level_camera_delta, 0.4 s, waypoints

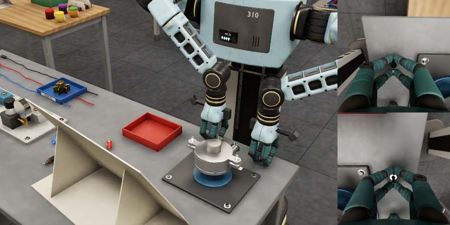R 134 734 1032, 0 100 0, 60 0 80, 0, tips 18 -7 130, 19 7 132, -19 5 130, -19 -9 130. L 268 735 928, 0 100 -1, -60 -1 -80, 0, tips 18 6 130, 19 -7 131, -19 -8 131, -19 6 130. Base. Camera 756, -1 52 85, 100 1 0

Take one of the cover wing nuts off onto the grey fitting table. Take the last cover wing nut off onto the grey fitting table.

R500490500500500500516t500489500i500512499m500512500r500489501 L500489499500500500507t500504500i500497500m500496500r500504500 B500500500
